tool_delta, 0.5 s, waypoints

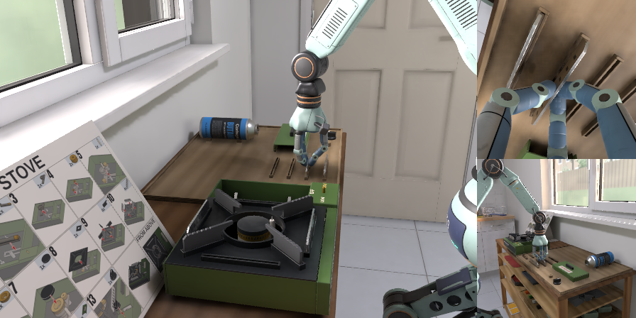R 168 461 1140, 0 100 1, -97 0 23, 0, tips 0 -9 146, 6 4 145, -5 4 146. Base. Camera 497, -1 37 93, 100 3 0

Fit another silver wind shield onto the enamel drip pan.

R501500485500500498530t500526483i472483475m528482474
